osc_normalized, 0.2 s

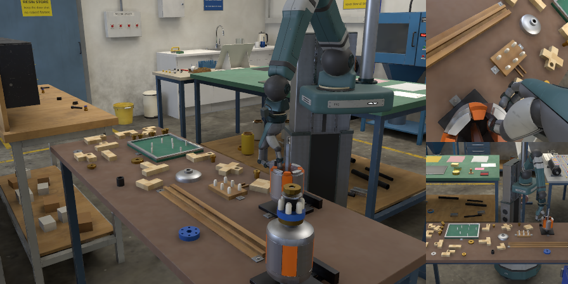R 393 -286 136, 49 35 -80, -66 -46 -60, 11, tips 16 48 121, 22 73 99, 5 75 104. Base. Camera 1526 -570 569, -95 7 -29, 8 100 -2

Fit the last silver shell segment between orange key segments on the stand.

[0.005, 0.004, -0.007, 0.000, 0.000, 0.008, 1.00, 0.000, 0.000, 0.000, 0.000, 0.000, 0.000, 0.000, 0.000, 0.000, 0.000, 0.000, 0.000]
